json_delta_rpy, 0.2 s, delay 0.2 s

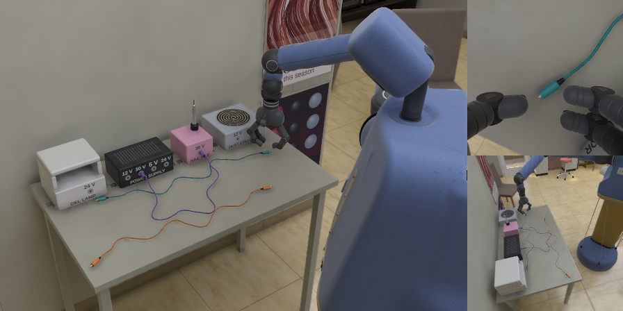R 534 -786 40, 1 0 -100, 99 -15 1, 35, tips 0 -30 159, 15 28 160, -15 28 160. Base. Camera 80 1024 1257, 26 -78 -56, -95 -32 2

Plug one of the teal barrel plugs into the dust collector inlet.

{"arm": {"position": {"x": 6.4, "y": 3.5, "z": 1.1}, "rotation": {"roll": 0.0, "pitch": 0.0, "yaw": -14.4}}}
